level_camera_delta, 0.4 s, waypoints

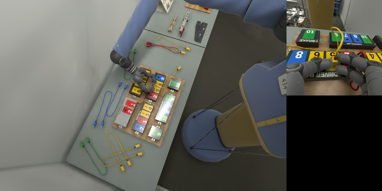R 14 1093 424, 69 57 -45, -49 -10 -87, 6, tips 0 -15 159, 15 14 161, -15 14 163. Base. Camera 2005, -5 95 32, 100 5 0

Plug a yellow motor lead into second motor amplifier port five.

R502509501500500500494t500520486i500479488m500479487 B500500500
